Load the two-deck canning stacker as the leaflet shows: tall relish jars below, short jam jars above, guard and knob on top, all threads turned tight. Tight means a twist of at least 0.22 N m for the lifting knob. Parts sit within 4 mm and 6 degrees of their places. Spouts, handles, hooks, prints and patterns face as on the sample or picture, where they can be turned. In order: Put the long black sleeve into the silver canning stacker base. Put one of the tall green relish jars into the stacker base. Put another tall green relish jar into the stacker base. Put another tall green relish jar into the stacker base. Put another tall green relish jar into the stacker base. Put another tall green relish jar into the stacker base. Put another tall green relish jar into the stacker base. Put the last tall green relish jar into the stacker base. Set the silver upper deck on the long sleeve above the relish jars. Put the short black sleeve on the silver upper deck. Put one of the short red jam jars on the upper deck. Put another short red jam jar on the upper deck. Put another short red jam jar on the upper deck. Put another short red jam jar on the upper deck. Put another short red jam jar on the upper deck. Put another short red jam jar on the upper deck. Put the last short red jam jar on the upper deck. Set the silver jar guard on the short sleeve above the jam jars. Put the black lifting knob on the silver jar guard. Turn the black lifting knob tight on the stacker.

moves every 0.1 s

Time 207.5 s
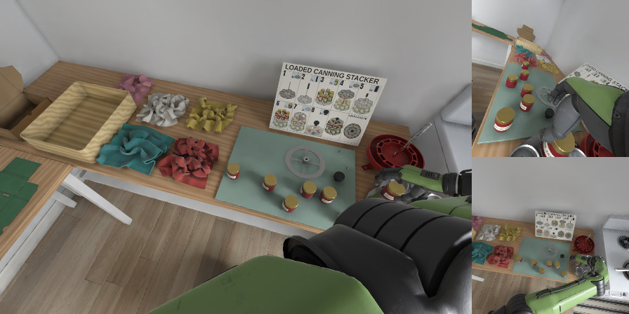C557 R620662325472596506431476568062t515509624i524585625m507586625r490540566e616573273 E475557

R461529516516496497500
R467527522517498492500
R472525524516499489500
R475522526515500488500
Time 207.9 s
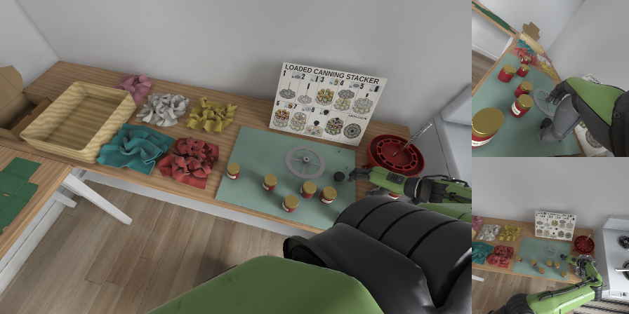C557 R608673334483595527426470560062t515509624i524585625m507586625r490540566e614580269 E475557

R477520526515501487500
R477518528514502486500
R475516529513502485500
R471514530512503485500
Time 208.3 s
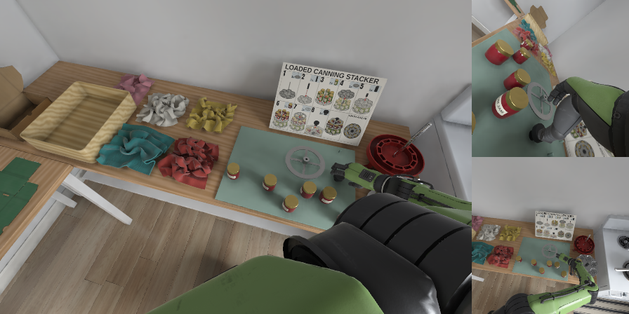C557 R598680347503589545421474556062t515509624i524585625m507586625r490540566e611588267 E475557

R466511531511504485500
R459508531509505487500
R453505528507506489500
R449502523505507493500
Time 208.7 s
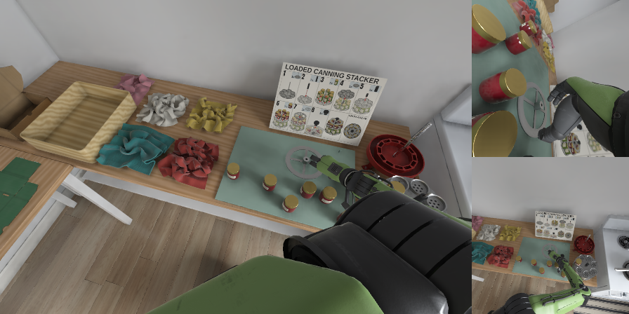C557 R582683359522581554422481559062t515509624i524585625m507586625r490540566e604600265 E475557

R447499518502508496500
R446496513500508500500
R446494509499508503500
R446493506498508505500
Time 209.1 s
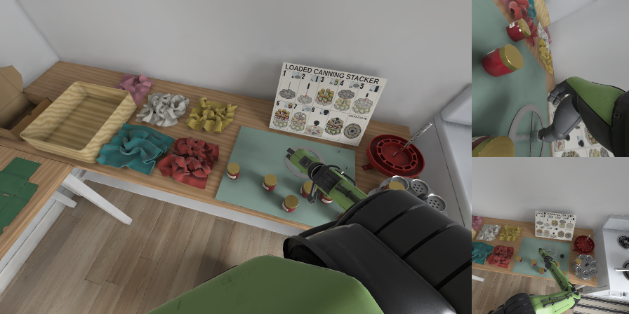C557 R560681364527581552429481568062t515509624i524585625m507586625r490540566e592613263 E475557

R445491503497508507500
R446489500496508509500
R446487499495508511500
R447486497495508512500
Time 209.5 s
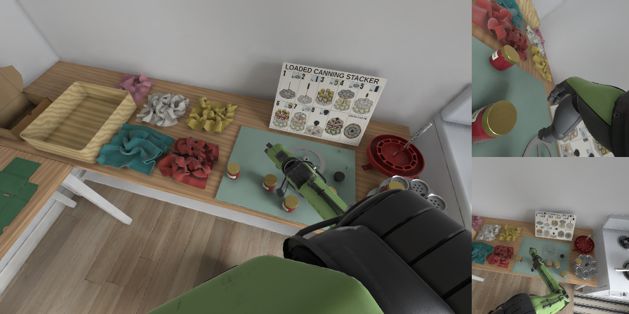C557 R537677365522587543441476577062t515509624i524585625m507586625r490540566e578623263 E475557

R448485496494508513500
R449485495494507514500
R448485494494507515500
R449486494493507515500
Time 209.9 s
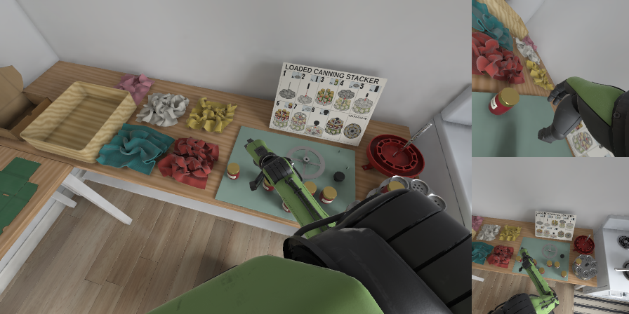C557 R516671363508594534455473585062t515509624i524585625m507586625r490540566e562630262 E475557

R452488494493507515500
R458495495493506514500
R466504496494505512500
R476509498496503508500
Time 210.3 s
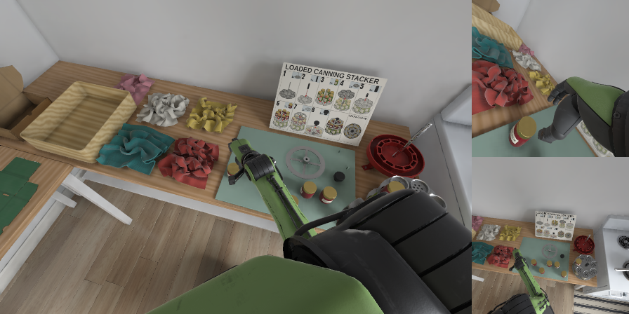C557 R499670361493596525467474591062t515509624i524585625m507586625r490540566e548633262 E475557

R486511499498501504500
R494509499
R498505499500500501500
hold
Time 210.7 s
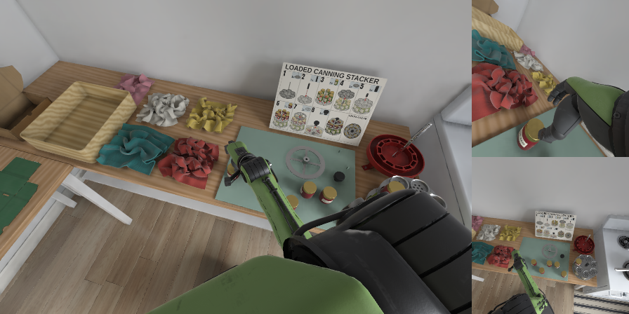C557 R497673360490597524468474591062t515509624i524585625m507586625r490540566e544634262 E475557

hold
hold
hold
R501500501
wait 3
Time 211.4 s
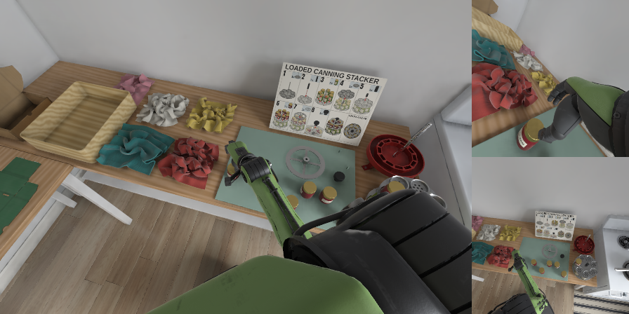C557 R497673361490596524468474591062t515509624i524585625m507586625r490540566e544634262 E475557

R501507500
R502516499
R502526499
R501530500
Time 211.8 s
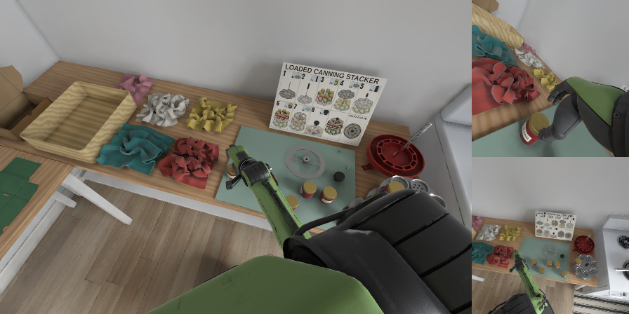C557 R498681360490597524468474591062t515509624i524585625m507586625r490540566e544634262 E475557

R500528500500499500500
R500523500
R500517500
R501511500
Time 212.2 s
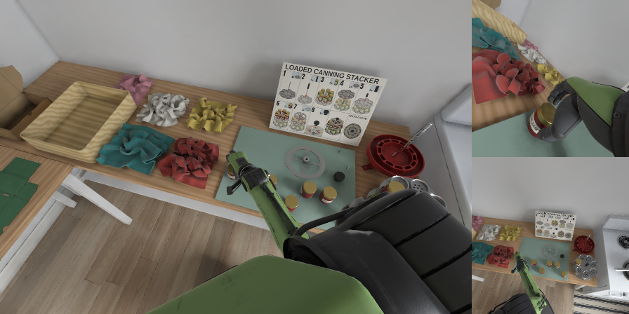C557 R498689361490596524467474591062t515509624i524585625m507586625r490540566e543634263 E475557

R501506500
R500502500
hold
Rt500504500i500496500m500496500
Rt500505500i500495500m500495500
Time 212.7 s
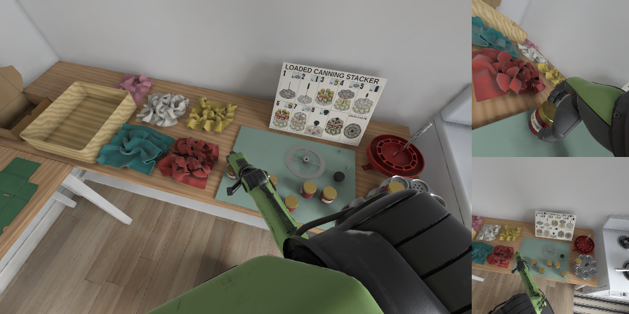C557 R498690361490596524467474591061t515509624i524585625m507585625r490540566e543634263 E475557

Ri500495500m500495500
Rt500504500i500495500m500495500
Rt500504500i500495500m500495500
Rt500504500i500495500m500495500
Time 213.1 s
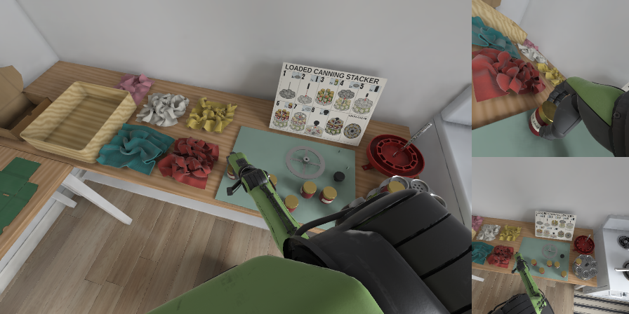C557 R498690361490596524467474591049t515514625i524578625m507578625r490540566e543634263 E475557

Rt500499500i499500500m500495500
Rt501504500i499498500m500498500
Rt501511499i499495500m500496499r500500497
Rt501519497i500492499m500494498
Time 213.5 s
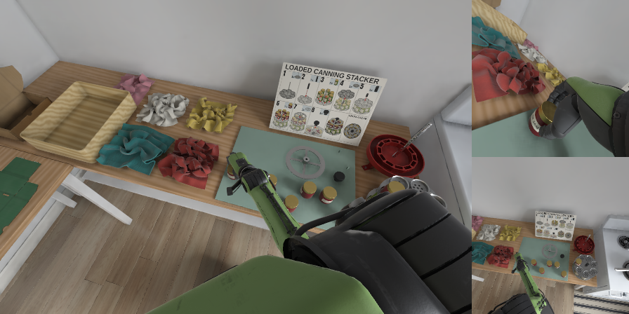C557 R498690361490596524467474591048t515515625i523577626m506577626r490540566e543634263 E475557

Ri500491499m500493498r500500497
Rt501518496i499489498m500490497r500500497
Rt501518497
Rr500500497
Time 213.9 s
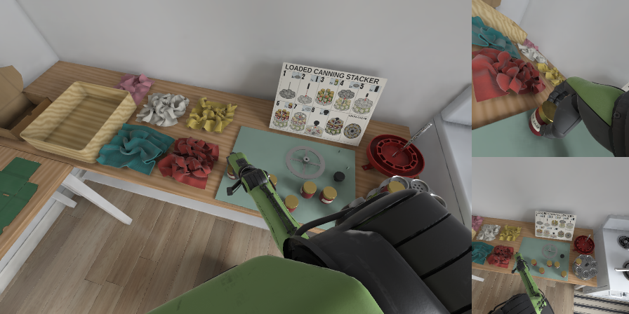C557 R498690361490597524467474591046t515516624i524576625m507576625r490541561e543634263 E475557

Rr500500497
R500499500
R500493500m499491498r500501497
R501485500
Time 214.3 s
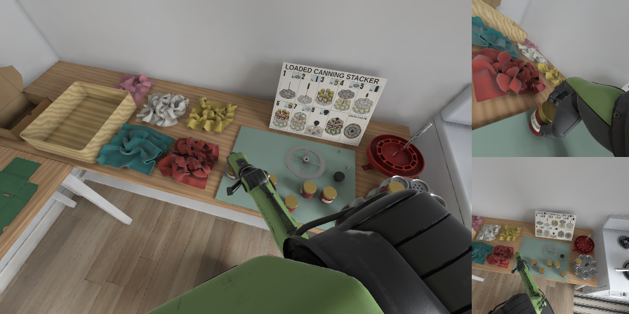C557 R498690360490597524467474591046t515516624i524576625m506576625r490541558e543634263 E475557

R506474501501501500500
R514468502501503500500r500501499
R529473506501505500500
R543483509501507500500
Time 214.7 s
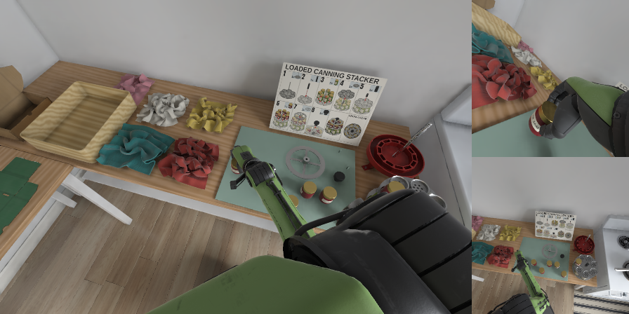C557 R504679362491596526471473592045t515516624i524576625m506576625r490542556e550633262 E475557

R553494509501508501500
R555498509502508501500
R555502507501507501500
R555502506501507501500
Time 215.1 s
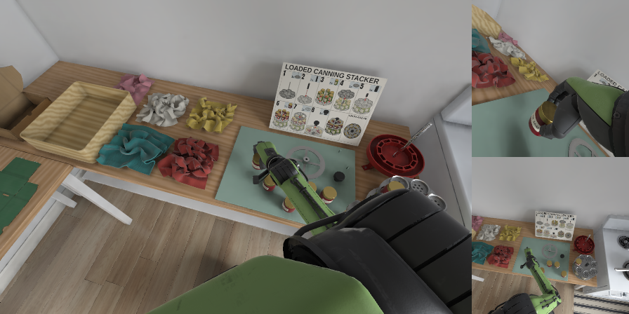C557 R525678365493596528481471594045t515516624i524576625m506575625r490542556e568628264 E475557

R555503504501506501500
R556504502500505500500
R556504500499504499500
R555503498499503500500
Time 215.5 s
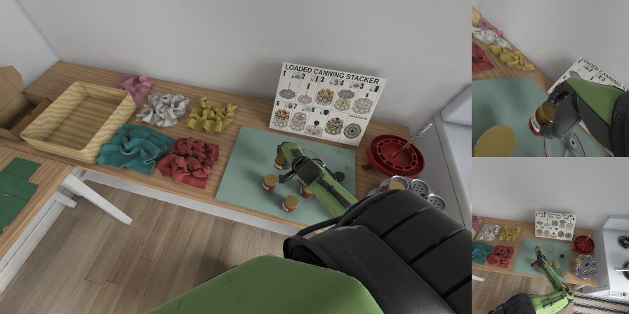C557 R548679365494596529489471595045t515516624i524576625m506575625r490542556e585618265 E475557

R554502497499502500500
R555500496
R554497494499498498500
R554496492499495498500
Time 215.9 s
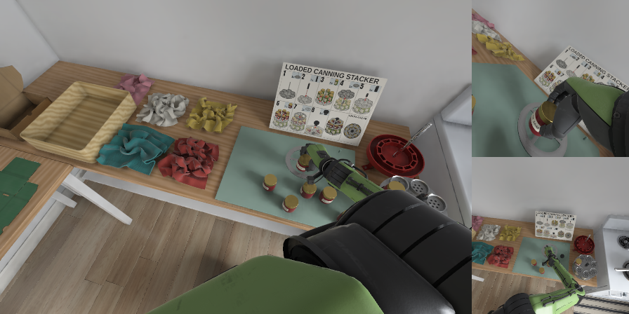C557 R571680363495596528489472595045t515516624i524576625m506575625r490542556e599605267 E475557

R553495489498491497500
R551493485497487496500
R544493482497484496500
R536494479497482497500
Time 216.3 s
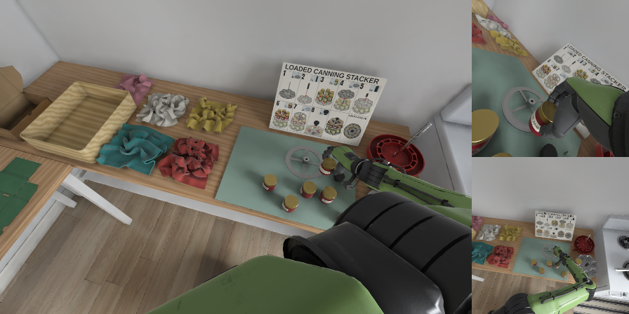C557 R592677358495597524472476593045t515516624i524576625m506575625r490542556e610588270 E475557

R529494477497481497500
R524493476498481498500t500519497r500501499
R520491475498481499500
R518490474498481500500
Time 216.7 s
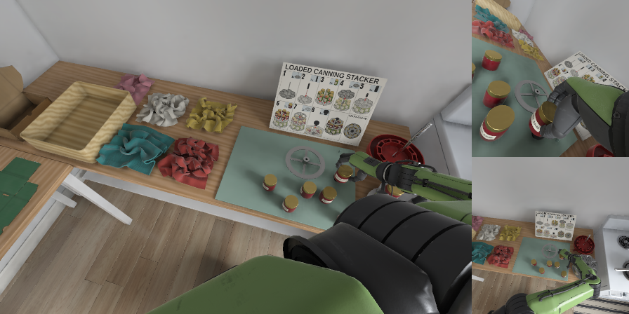C557 R603675348492598519447480582045t514515624i524576625m506575625r490543555e614579273 E475557

R517488473499481501500
R516486472499481502500
R516483471499481503500
R517479470499481504500
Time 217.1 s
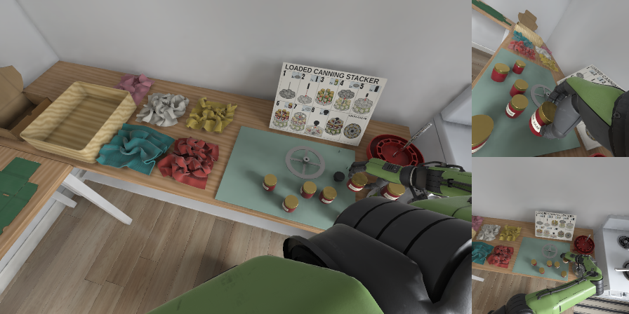C557 R609669336485598514427479565045t514515624i523576625m506575625r490543555e615573274 E475557

R519476468499481505500
R521472466499482505500
R525469466499483505500
R528467467500485504500
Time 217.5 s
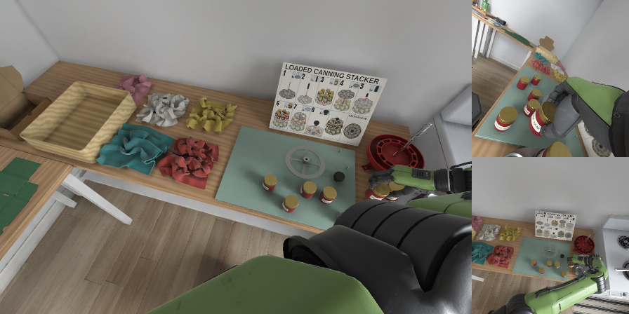C557 R618659323475597508414474545045t514515624i523576625m506575625r490543555e616569276 E475557

R531467472501489502500
R531471476501494500500
R527481483502500499500
R522492488502504498500
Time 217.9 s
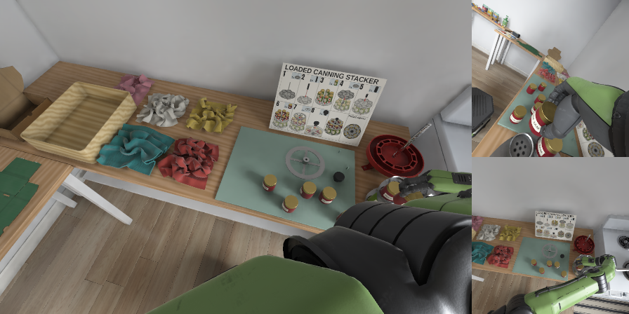C557 R631648313474596508411473536045t514515624i523576625m506575625r490543555e616568275 E475557

R514501494501505498500
R507503498500504499500
R502503500
hold
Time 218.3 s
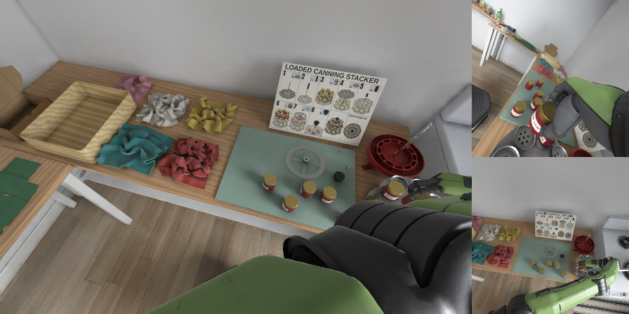C557 R635648311476597510412474540045t514515624i523576625m506575625r490543555e616570273 E475557

hold
Rt502519497i499491499m500492499
hold
R499504499499502500500
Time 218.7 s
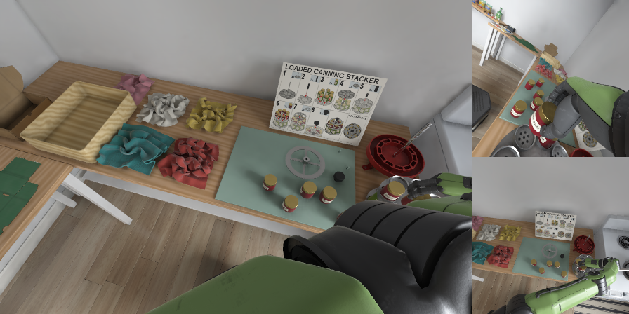C557 R635648311476597510412474541046t514515624i523576626m506576626r490543555e616570274 E475557

R498509499499505500500
R498515499498508500500
R498519500498511500500
R498523500499513500500
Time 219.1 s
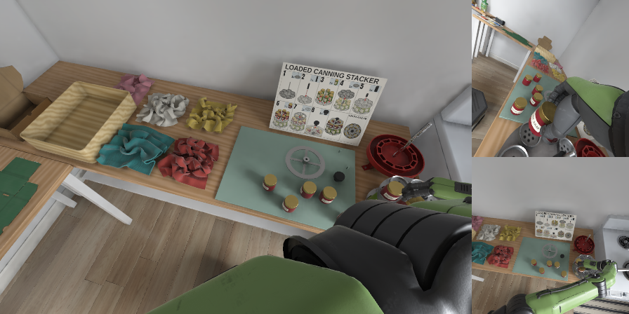C557 R634655311477597511418475552046t514515624i523576626m506576626r490543555e616572271 E475557

R499523500500513500500
R500520499500512500500
R501516499500510500500
R501513500500507499500
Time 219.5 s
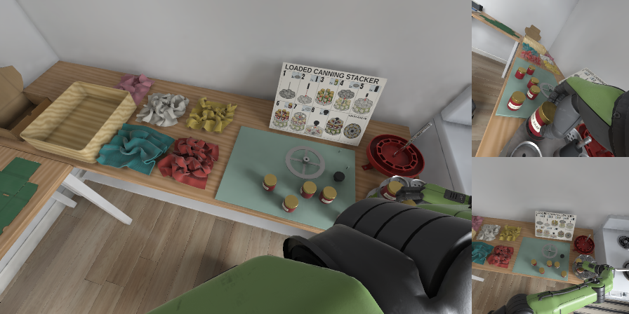C557 R634663311479597514428475565046t514515624i523576626m506576626r490543555e615578267 E475557

R500510500500506499500
R500508500500505500500
R500506500500504500500t502515498i499493499m500494498
Rt501505500i500498500m500498500
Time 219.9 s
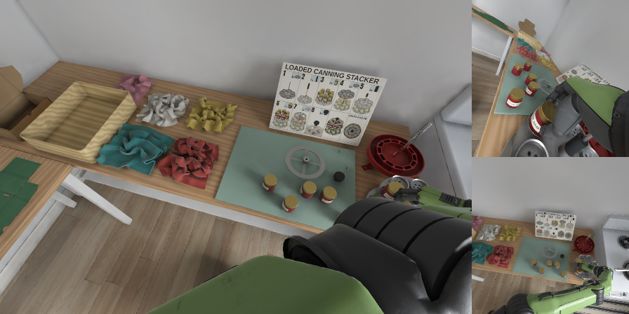C557 R634666311481597515432476569046t514515624i523576626m506576626r490543555e614580265 E475557

R500501500t500499500i500501500m500501500
Rt500498500i500502500m500502500
Rt500497500i500503500m500503500
Rt500496500i500504500m500504500
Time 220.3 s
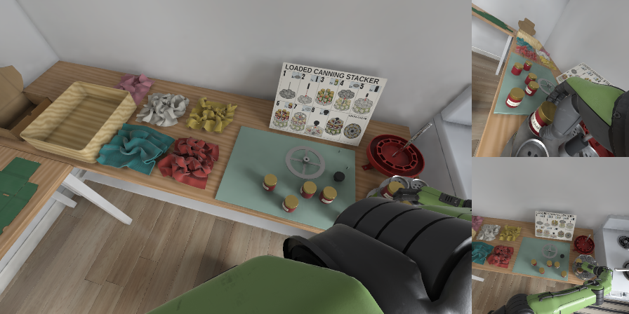C557 R634667311481597515432476569052t514512625i524579626m506578626r490543555e614580265 E475557

Rt500495500i500506500m500507500r500498504
Rt500497500r500497506
Rt501499500m500503500r500498508
hold
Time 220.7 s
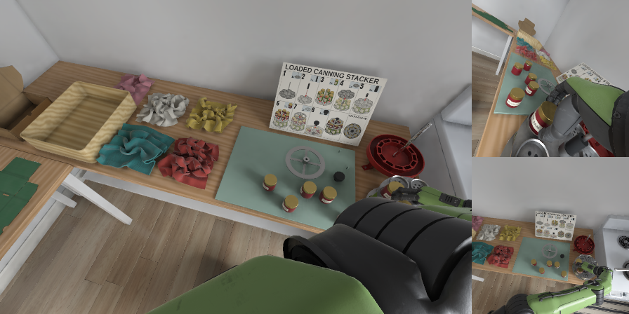C557 R634667311481597515432476569061t515509625i524584626m506584626r490540562e615580265 E475557

Rr500500504
Rr500500503
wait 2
R499495500500497500500
R499490500500494500500t500499500i500501500m500501500
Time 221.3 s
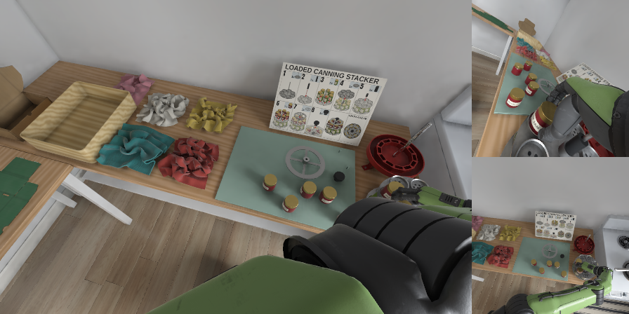C557 R634666311481597515431476568061t515509625i524584626m506584626r490541566e615580265 E475557

R500482501500490500500
R498478504500488501500
R490475515500486501500
R479477525499485502500
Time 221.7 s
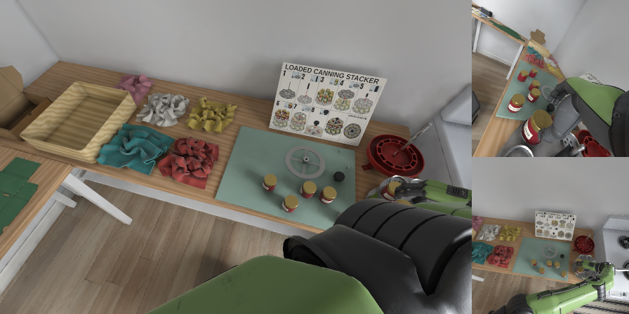C557 R633658314478597512421475556062t515508625i524585626m506585626r490541566e616574270 E475557

R468488531498489503500
R460502531497494502500
R456513527498500502500
R455518522498503501500
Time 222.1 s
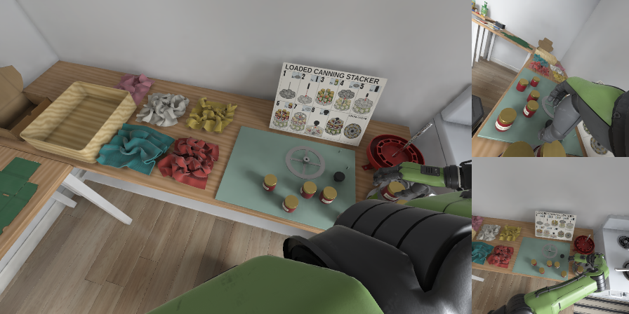C557 R618657325474596506416475549062t515508625i524585626m506585626r490541566e616569277 E475557

R454522517498507501500
R454523514498509501500
R455523512498511501500
R459521509498513501500
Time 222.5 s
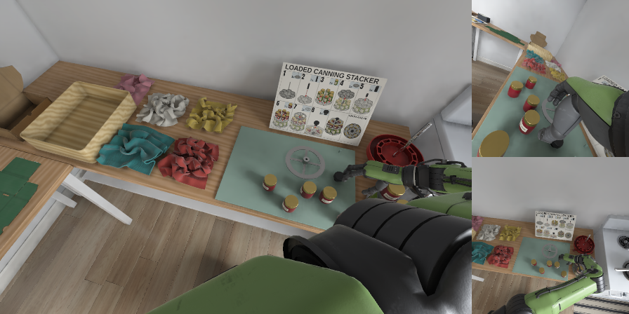C557 R601665331473596506422475557062t515508625i524585626m506585626r490541566e616570276 E475557

R469518506499513501500
R480515503500511500500
R490511502500508500500
R495507501500505500500
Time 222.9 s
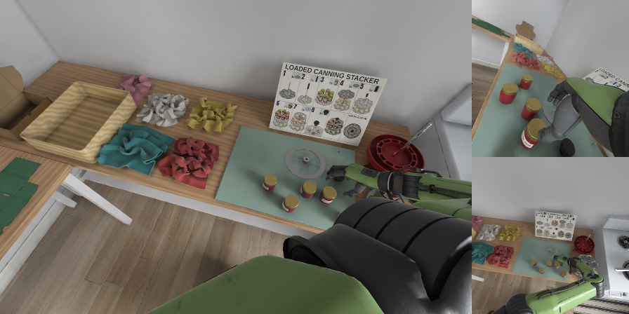C557 R589672334474596509433476570062t515508625i524585626m506585626r490541566e615575272 E475557

hold
hold
R500500500500500500500
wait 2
R500503500500503500500
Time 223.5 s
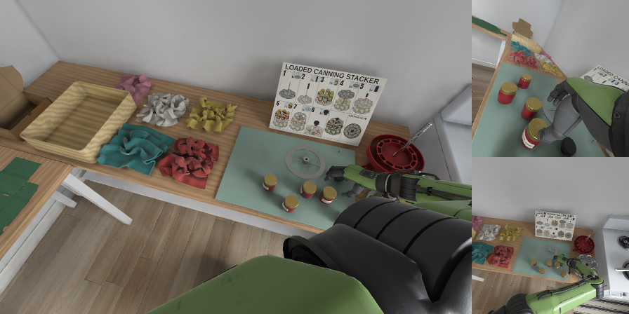C557 R589674334475596509435476572062t515508625i524585626m506585626r490541566e615576271 E475557

R500508500500506500500
R500514499500510500500
R499518499500513500500
R499523499500516500500
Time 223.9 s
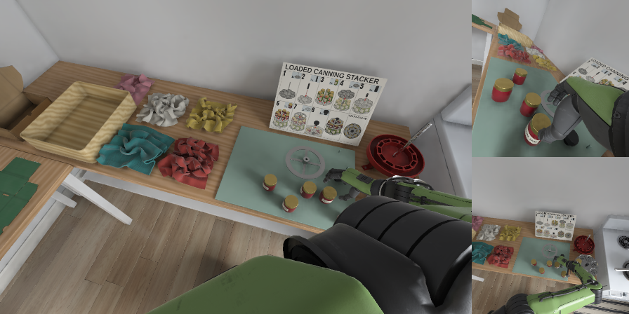C557 R589680334476596513447476581062t515508625i524585626m506585626r490541566e614582266 E475557

R499524500500516500500
R500523499500514500500
R500519500500511500500
R499514500500508500500
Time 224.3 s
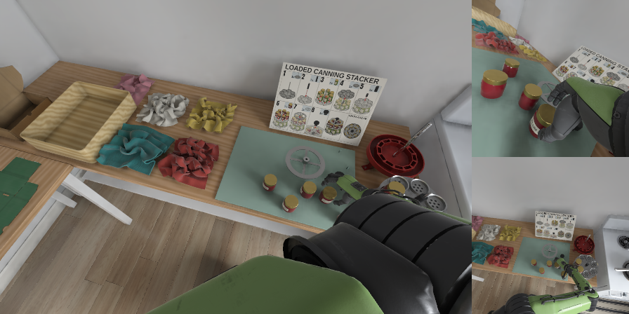C557 R589688334479596517464476590062t515508625i524585626m506585626r490541566e609592260 E475557

R499509500500505500500
R500505500
hold
hold
Rt500504500i500497500m500496500
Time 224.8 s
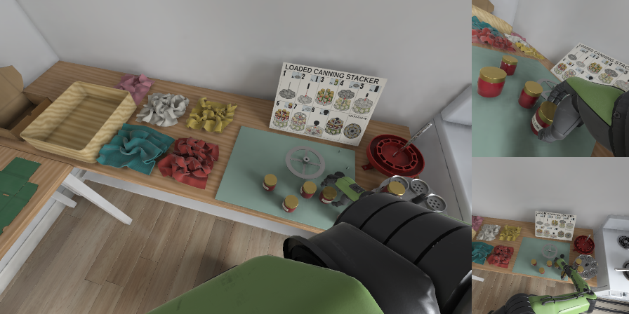C557 R589690334479596518466475591062t515508625i524585626m506585626r490541566e608595258 E475557

Ri500496500m500495500
Rt500504500m500495500
Rt500504500i500496500m500494500
Rt500504500i500495500m500494500
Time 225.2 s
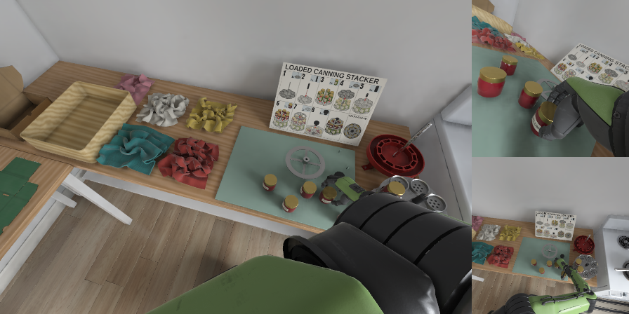C557 R589690334479596518466475591051t515513625i524580626m506578626r490541566e608595258 E475557

Rt500504500i500495500m500494500
Rt500499500i500495500m500499500
Rt500500499i500499500m500498499
Rt500508499i500497499m500496498r500500499
Rt501515498i499494499m500493498r500500497
